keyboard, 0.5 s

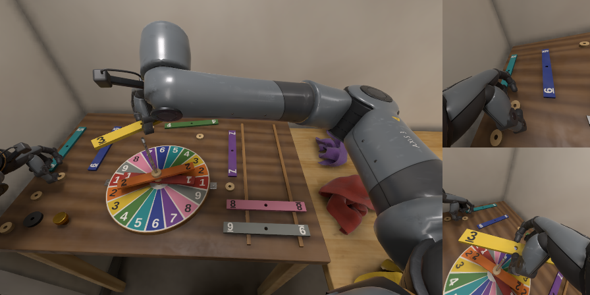R -185 304 362, -22 96 -15, -43 4 90, 12, tips 17 26 108, 26 64 110, 6 45 63, -14 43 56. L -501 484 363, 28 95 9, 48 -6 -87, 24, tips 17 -18 108, 26 -74 109, 6 -44 75, -13 -40 67. Base. Camera 524, 0 72 69, 100 0 0

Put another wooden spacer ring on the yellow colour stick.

R> x12 thumb 0 -3 1 index 0 3 1 L> a7 f16 s4 i1 q1 x1
